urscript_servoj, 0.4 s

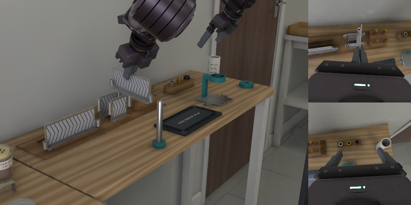R joints -15 68 -20 120 -23 -43 -93, 442 -310 188, 58 -3 -82, -5 -100 0, 110. L joints 10 47 -46 111 -24 -47 -106, 462 126 154, 53 -22 -82, -24 -97 11, 3. Torso joints 917. Base. Camera -309 1037 503, 56 -75 -34, -80 -60 2
servoj([-0.2570, 1.1895, -0.3491, 2.0891, -0.4083, -0.7551, -1.6265]) # right
rq_move(0) # right
servoj([0.1738, 0.8137, -0.8090, 1.9372, -0.4177, -0.8154, -1.8535]) # left
rq_move(249) # left
set_torso([0.917])
set_base([0.000, 0.000, 0.0000])

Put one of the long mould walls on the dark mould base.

servoj([-0.2573, 1.1901, -0.3485, 2.0897, -0.4091, -0.7551, -1.6255]) # right
servoj([0.2251, 0.8065, -0.8181, 1.9166, -0.5957, -0.6456, -1.9545]) # left
rq_move(255) # left
